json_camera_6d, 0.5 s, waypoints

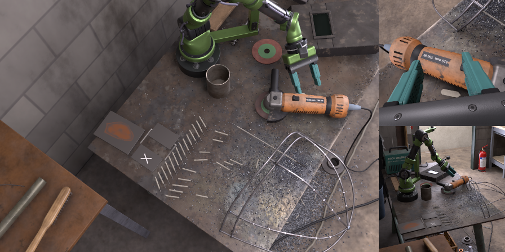R 389 -133 1237, 36 88 32, -92 38 -1, 58. Camera 1249, -10 -39 -92
{"arm": {"position": [0.389, -0.133, 1.237], "rotation": [0.128, 0.289, -0.949, -0.924, 0.381, -0.009], "gripper": 0.058}}

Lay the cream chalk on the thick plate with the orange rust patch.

{"arm": {"position": [0.391, -0.153, 1.306], "rotation": [-0.027, 0.354, -0.935, -0.992, 0.108, 0.069], "gripper": 0.058}}
